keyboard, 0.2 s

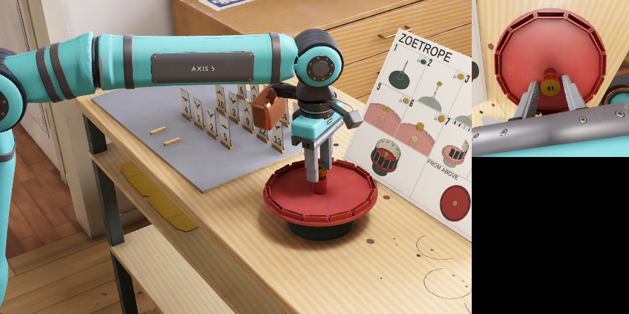R 94 770 1250, 0 100 0, -57 0 -82, 40. Camera 888, -4 51 86, 100 8 0

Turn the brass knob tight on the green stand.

> r1 q2
